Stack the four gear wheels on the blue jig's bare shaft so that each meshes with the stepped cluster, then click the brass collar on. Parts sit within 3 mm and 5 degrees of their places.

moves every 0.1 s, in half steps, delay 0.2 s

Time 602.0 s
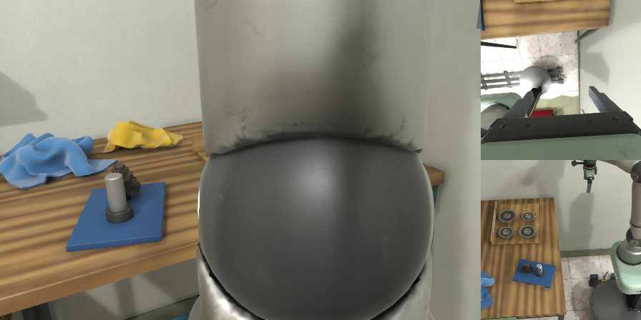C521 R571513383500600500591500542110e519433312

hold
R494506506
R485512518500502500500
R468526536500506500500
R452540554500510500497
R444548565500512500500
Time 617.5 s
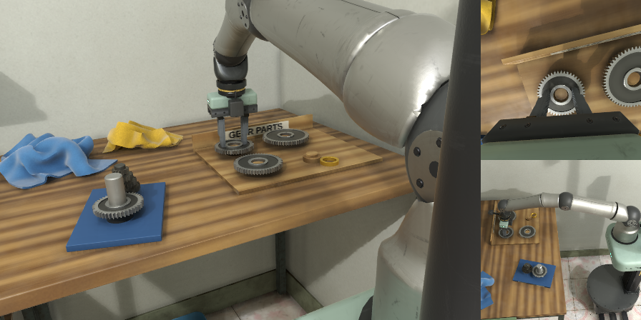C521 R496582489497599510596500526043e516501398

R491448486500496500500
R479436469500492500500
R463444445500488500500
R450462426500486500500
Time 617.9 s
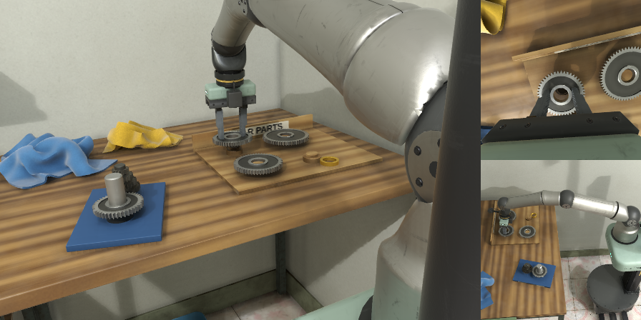C521 R494573486497599510596500529043e515493394

R445474415500484500500
R444478413500482500500
R442482414500482500500
R441482412498482501500
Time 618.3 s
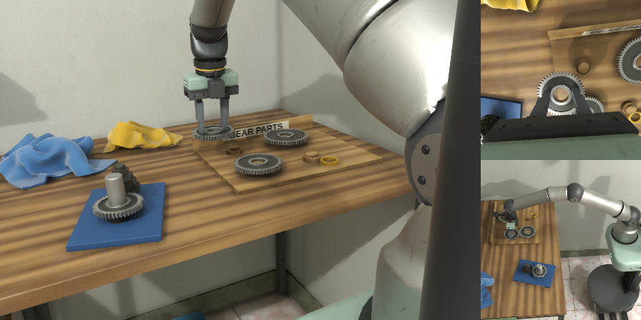C521 R483567468495599510591500541043e510474382

R443482411498482501500
R444482413500482500500
R442484414499482498500e478462446
R442484414497482499500e481466447
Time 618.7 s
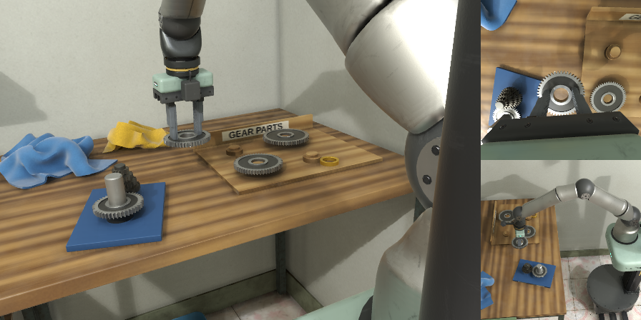C521 R472564450494599509586500552043e507465372

R442482414498484501500
R444482413500484500500
R444486413500482500500
R445490417500482500500
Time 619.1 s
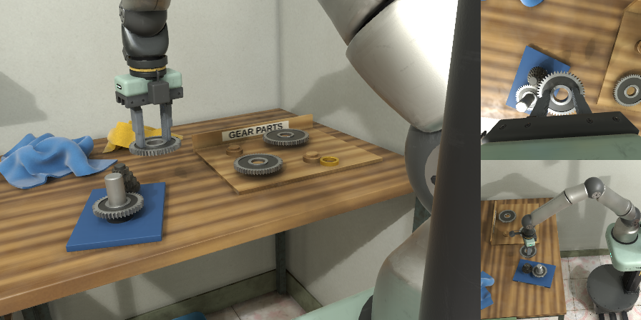C521 R459560431493599508578500563043e504457361

R453500429500486500500
R462512443498488501500
R479520467
R494520487500498500500
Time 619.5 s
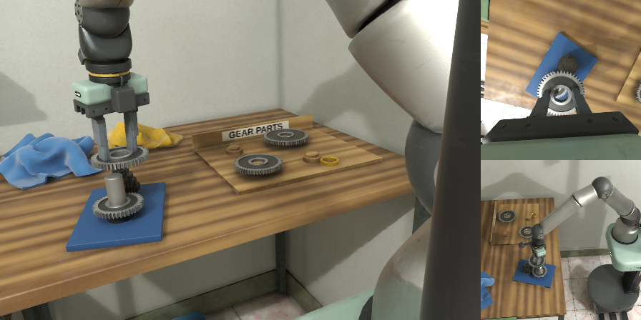C521 R447560412492599507569500573043e501452351

R497510497
hold
R500498500
hold
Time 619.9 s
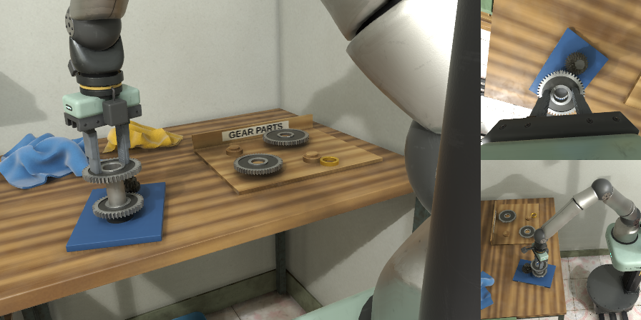C521 R446563411492599507568500573043e500453351

hold
R501504502
R501510502
R500516500
R502520499
R503526501
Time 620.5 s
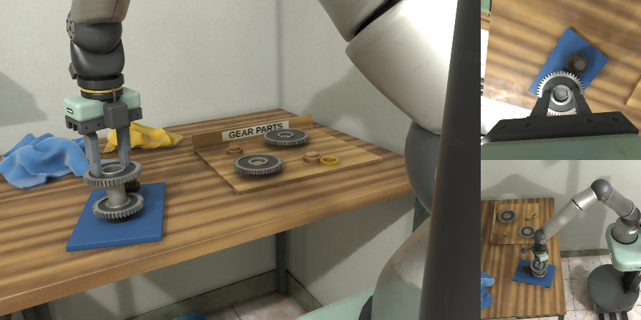C521 R446565411492599507568501573043e499454352

R500530500
R501530502
R502528499
R502520499
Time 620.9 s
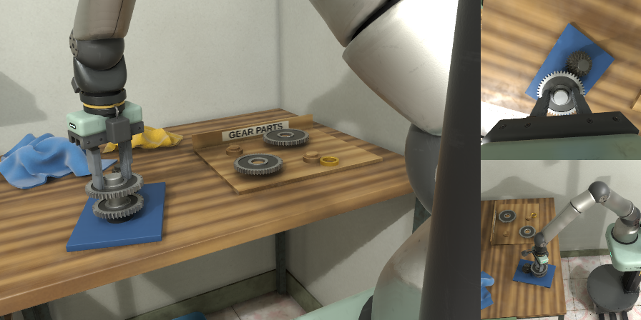C521 R446571411492599507568500573043e497456353

R501514502
R501512502
R502510499
R502504499
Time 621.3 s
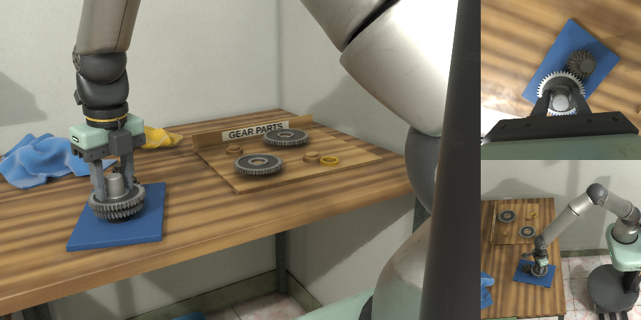C521 R446576411492599507568501573043e496458355

hold
hold
R500498500
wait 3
R500500500500500500515
R500500500500500500508
hold
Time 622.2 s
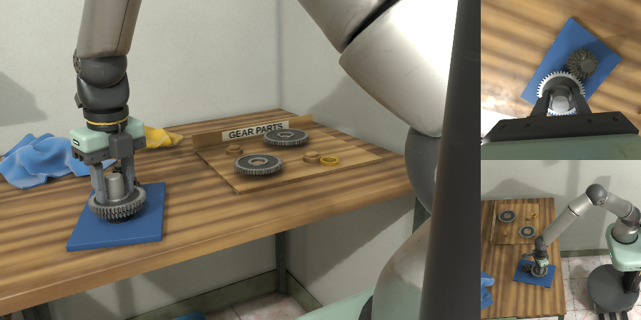C521 R446577411492599507568500573043e495459355

hold
R500494500
R500480500
R500460500
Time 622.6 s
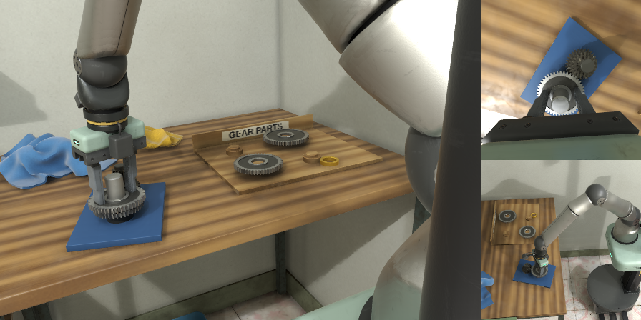C521 R446577411492599507568500573051e496458355

R503438501
R514434510500502500500
R538450525497510499500
R561474543495516497500
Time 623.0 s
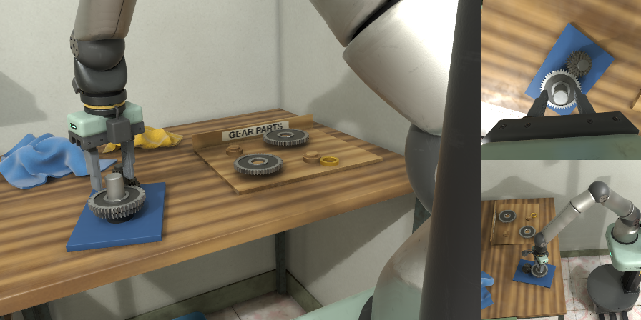C521 R446568411492599507568500573051e498455353

R578496557497520497500
R586510562497522497500
R588516562495522497500
R588518563497522499500
